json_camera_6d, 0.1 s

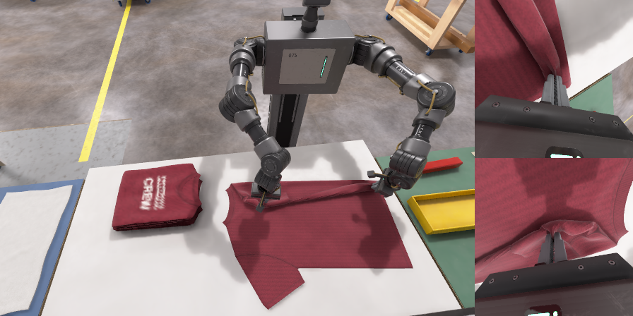R 113 175 1012, 3 50 87, -99 -8 8, 4. L 600 123 1051, 3 29 96, 50 -83 24, 3. Base. Camera 956, -3 -61 -79
{"right": {"position": [0.113, 0.175, 1.012], "rotation": [-0.110, 0.862, -0.494, -0.993, -0.078, 0.084], "gripper": 0.004}, "left": {"position": [0.600, 0.123, 1.051], "rotation": [-0.867, -0.471, 0.165, 0.498, -0.834, 0.238], "gripper": 0.003}, "base": [0.000, 0.000, 0.000]}

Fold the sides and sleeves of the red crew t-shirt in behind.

{"right": {"position": [0.112, 0.189, 1.016], "rotation": [-0.111, 0.863, -0.494, -0.993, -0.080, 0.084], "gripper": 0.001}, "left": {"position": [0.600, 0.129, 1.053], "rotation": [-0.867, -0.471, 0.161, 0.497, -0.838, 0.225], "gripper": 0.001}, "base": [0.000, 0.000, 0.000]}
